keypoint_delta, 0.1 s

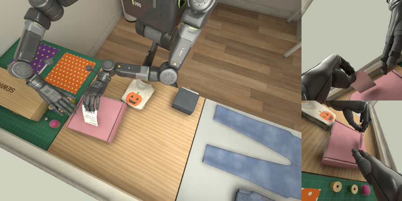R -469 673 277, -9 99 8, 74 12 -67, 29, tips 55 104 74, 27 143 96, 5 153 102, -17 145 98, -40 123 85. L -302 618 208, -25 60 -76, 19 80 57, 0, tips 15 -43 123, 21 -54 125, 5 -55 125, -12 -52 121, -28 -51 109. Base. Camera 779, -1 93 37, 100 1 0

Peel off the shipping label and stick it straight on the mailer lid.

R518503490498501500500501502t500500500i500500500m500500500r500500499 L500503501t501495498i500507498m500504498r500501500l500500500 B500500500
